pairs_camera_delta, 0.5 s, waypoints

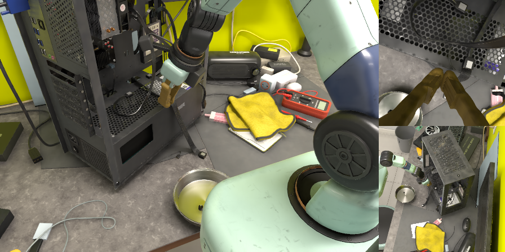R -51 -61 641, -36 57 74, 50 -55 67, 0. Camera 564, 3 -76 -65

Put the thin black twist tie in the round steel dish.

position x=-13 y=-14 z=+11 rotation rx=+0.4 ry=+0.0 rz=+0.2 grip=+1
